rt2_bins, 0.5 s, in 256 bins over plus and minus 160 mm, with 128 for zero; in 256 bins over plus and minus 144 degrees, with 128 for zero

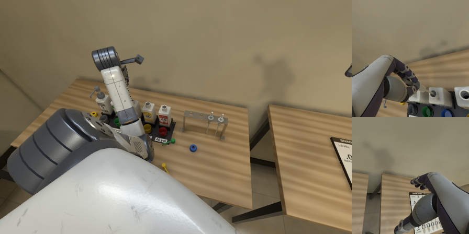R 625 -26 573, 0 0 -100, 100 0 0, 96, tips 15 -12 123, 21 106 124, 4 106 125, -13 107 122, -28 104 102. L 351 619 307, 3 7 -100, -55 -83 -7, 3, tips 16 -38 124, 24 -55 125, 5 -56 125, -10 -43 56, -22 -42 51. Base. Head 44 52. Camera 104 52 773, 44 43 -79, 69 -72 0

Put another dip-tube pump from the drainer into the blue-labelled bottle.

0 128 128 128 128 128 128 0 128 128 128 128 128 128 128 128 128 128 128 128 128 128 128 128 128 55 128 128 128 255 128 128 128 128 128 128 128 128 128 128 128 128 128 128 128 128 128 128 128 128
